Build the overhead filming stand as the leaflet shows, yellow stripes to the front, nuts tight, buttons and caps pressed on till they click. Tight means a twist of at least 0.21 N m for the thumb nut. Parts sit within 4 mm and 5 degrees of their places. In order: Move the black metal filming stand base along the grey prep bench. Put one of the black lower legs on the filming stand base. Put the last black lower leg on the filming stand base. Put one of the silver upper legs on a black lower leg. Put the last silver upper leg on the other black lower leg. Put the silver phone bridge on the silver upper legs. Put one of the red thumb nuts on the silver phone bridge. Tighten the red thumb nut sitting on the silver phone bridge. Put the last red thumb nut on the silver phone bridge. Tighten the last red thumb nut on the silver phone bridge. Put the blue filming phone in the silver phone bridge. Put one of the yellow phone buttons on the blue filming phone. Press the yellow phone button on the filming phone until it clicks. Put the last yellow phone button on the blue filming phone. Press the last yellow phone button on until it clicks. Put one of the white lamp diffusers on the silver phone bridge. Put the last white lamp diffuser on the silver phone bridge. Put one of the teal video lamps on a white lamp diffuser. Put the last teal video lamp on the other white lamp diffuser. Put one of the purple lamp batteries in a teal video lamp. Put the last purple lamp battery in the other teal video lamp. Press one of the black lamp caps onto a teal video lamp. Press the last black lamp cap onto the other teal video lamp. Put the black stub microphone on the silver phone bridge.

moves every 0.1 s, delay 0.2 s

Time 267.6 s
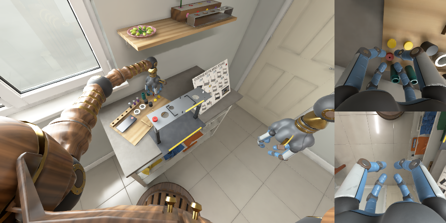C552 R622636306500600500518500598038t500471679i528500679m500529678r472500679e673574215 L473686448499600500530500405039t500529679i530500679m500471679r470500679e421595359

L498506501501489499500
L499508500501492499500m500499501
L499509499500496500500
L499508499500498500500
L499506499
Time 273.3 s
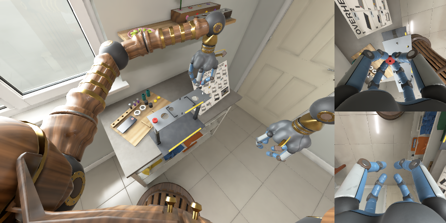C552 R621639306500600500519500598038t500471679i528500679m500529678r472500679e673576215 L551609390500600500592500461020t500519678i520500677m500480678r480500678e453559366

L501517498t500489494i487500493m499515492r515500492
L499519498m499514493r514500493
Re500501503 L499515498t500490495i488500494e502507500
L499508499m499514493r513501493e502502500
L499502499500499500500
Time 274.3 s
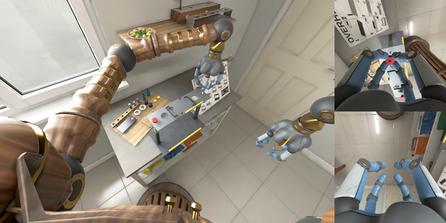C552 R621639306500600500518500598038t500471679i528500679m500529678r472500679e673575215 L556617389500600500592500461021t500520678i520500678m500479678r480500678e455563366

L498500499
hold
hold
Lt500490495i488500494r513501493
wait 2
L499501498
L499504498
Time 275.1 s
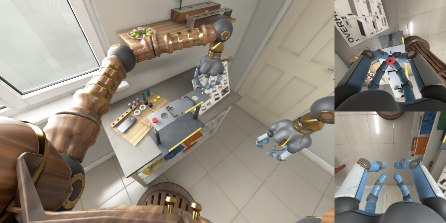C552 R621639306500600500518500598038t500471679i528500679m500529678r472500679e673575215 L556617389500600500592500461021t500520678i520500678m500479678r480500678e455563366

L499505498
L499504498
L499504498
L499505499
L499505499
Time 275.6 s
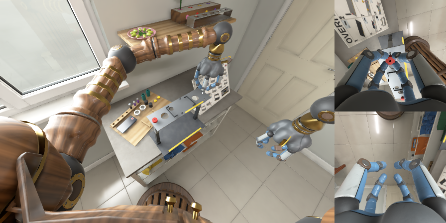C552 R621639306500600500518500598038t500471679i528500679m500529678r472500679e673575215 L556619388500600500592500461021t500520678i520500678m500479678r480500678e455564366

L499504499
L498504499
L498504499
L498504499
L499504499
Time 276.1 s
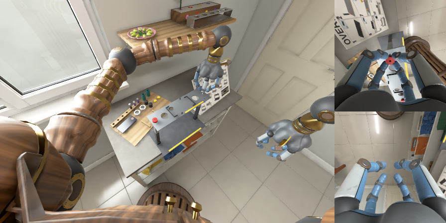C552 R621639306500600500518500598038t500471679i528500679m500529678r472500679e673575215 L556622388500600500592500461021t500520678i520500678m500479678r480500678e455566366

L499504499
L498504499
L498504499
L498505499i489500495m500513493r512500494
L499505499
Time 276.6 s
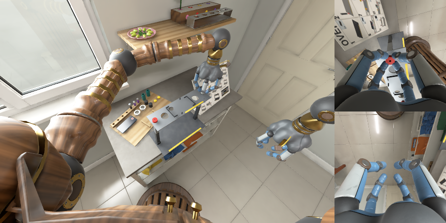C552 R621639306500600500518500598038t500471679i528500679m500529678r472500679e673575215 L556625388500600500592500461021t500520678i520500678m500479678r480500678e455568366

L499504499
Lt500490494i488500493m500514492r513500493
L499499499t500488493i486500492m500516491r516500492
Lt500487493i484500492m500518490r517500491
hold
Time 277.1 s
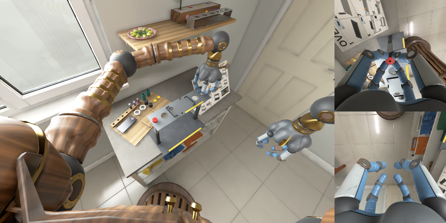C552 R621639306500600500518500598038t500471679i528500679m500529678r472500679e673576216 L556626388500600500592500461021t500519678i520500678m500479678r480500678e455569366

L498499499
hold
hold
L498501499500507500500t500489494i486501492m500517491r515500492
L498502499500516500500t500491495i489501494m500513493r512500494
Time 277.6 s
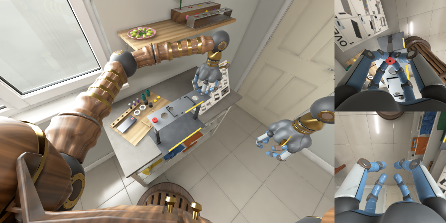C552 R621639306500600500518500598038t500471679i528500679m500529678r472500679e673576215 L556626388500600500592500461020t500519678i520500678m500479678r480500678e455569366

L498502499500529500500t500490494m500514492r513500493
L498502499500541500500t500487493i485500492m500518490r517500491e502498500
L498502499500546500500t500485492i482500490m500521488r520500489
L498502499500547500500t500484491i480500488m500522487r521500488
L499502499500548500500e504497500
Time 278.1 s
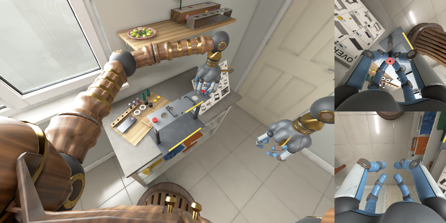C552 R621639306500600500518500598038t500471679i528500679m500529678r472500679e673575216 L556626388500600500562500422020t500519678i520500678m500480678r480500678e454568366

L499502499500548500500t500485491i481501489
L498502499500547500500
L498502499500547500500e502498500
L499502500500547500500
L499502500500548500500i480501489m500523487r522500488
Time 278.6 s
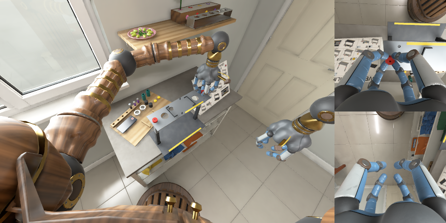C552 R621639306500600500518500598038t500471679i528500679m500529678r472500679e673576216 L556627388500600500478500402020t500519678i520500677m500480678r480500678e454568366

L499502499500548500500t500484491e504499500
L498502499500547500500
L498502499500547500500
L499502499500547500500t500485491r521500488e504499500
L499502499500547500500
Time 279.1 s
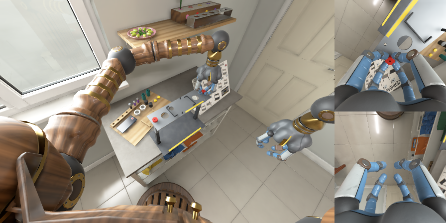C552 R621638306500600500518500598038t500471679i528500679m500529678r472500679e673575216 L556626388500600500407500464020t500519678i520500677m500480678r480500678e454566366

L499502499500548500500
L499502499500548500500e504499500
L499502499500547500500
L498502499500547500500
L498502499500547500500e503499500
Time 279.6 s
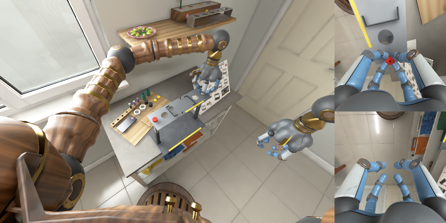C552 R621637306500600500518500598038t500471679i528500679m500529678r472500679e673575216 L556625388500600500413500550020t500519678i520500677m500480678r480500678e454564366

L499502499500547500500
L499502499500548500500
L498502499500548500500e503499500
L498502499500547500500
L498502499500547500500
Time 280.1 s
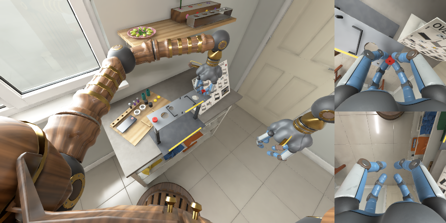C552 R621638306500600500518500598038t500471679i528500679m500529678r472500679e673575216 L556626388500600500485500599020t500519678i520500677m500480678r480500678e454564366

L498502498500547500500e503500500
L499502499500547500500
L498502499500548500500
L498502499500548500500t500492496i489500495m500513494r512500494e503500500
L498502499500547500500t500499500i499500500m500501500r501500500
